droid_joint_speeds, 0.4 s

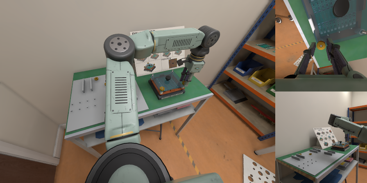R joints -3 113 91 89 67 89 -166, 619 -376 96, 0 0 -100, 98 -18 0, 34. Torso joints 557. Base. Camera 233 -15 504, 66 -13 -74, -19 -98 0

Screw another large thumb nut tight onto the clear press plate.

[-0.02, -0.08, -0.08, 0.01, 0.07, 0.05, 0.77, 0.81, 0.000, 0.000, 0.000, 0.000]
